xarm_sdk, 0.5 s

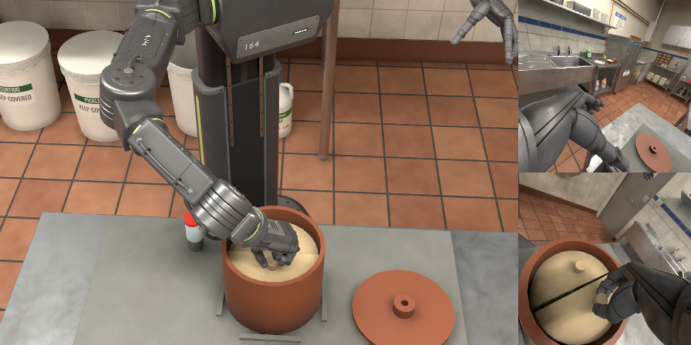R 605 -255 160, 0 -5 -100, 6 100 -5, 15, tips 13 24 104, 20 50 105, 6 52 105, -9 36 47, -18 35 42. L 486 228 366, 45 -65 -61, -81 -59 3, 81, tips 13 10 103, 18 -89 104, 3 -89 105, -11 -90 102, -24 -88 86. Base. Camera 1298 -608 1140, -64 31 -70, 44 90 -1
right.set_servo_cartesian([605.0, -254.9, 159.6, -177.3, 0.0, 176.6])
right.set_gripper_position(155)
right.move_thumb(12.9, 24.0, 104.2)
right.move_index(20.2, 50.3, 105.3)
right.move_middle(5.9, 52.2, 105.3)
right.move_ring(-8.7, 36.0, 46.6)
right.move_little(-18.4, 35.4, 42.4)
left.set_servo_cartesian([486.1, 228.3, 365.8, 176.8, -52.3, -51.5])
left.set_gripper_position(850)
left.move_thumb(12.6, 10.3, 103.3)
left.move_index(17.8, -89.0, 104.3)
left.move_middle(3.3, -89.5, 105.3)
left.move_ring(-10.6, -90.1, 102.1)
left.move_little(-23.7, -87.9, 85.8)
base.move(0.0, 0.0, 0.0)

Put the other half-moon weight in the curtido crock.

right.set_servo_cartesian([604.4, -254.5, 148.7, -177.3, 0.1, 176.6])
right.set_gripper_position(254)
right.move_thumb(12.6, 18.2, 104.5)
right.move_index(20.1, 56.5, 105.4)
right.move_middle(6.0, 57.5, 105.3)
right.move_ring(-8.9, 35.8, 46.8)
right.move_little(-18.0, 35.4, 42.4)
left.set_servo_cartesian([485.4, 228.5, 365.9, 176.9, -52.3, -51.6])
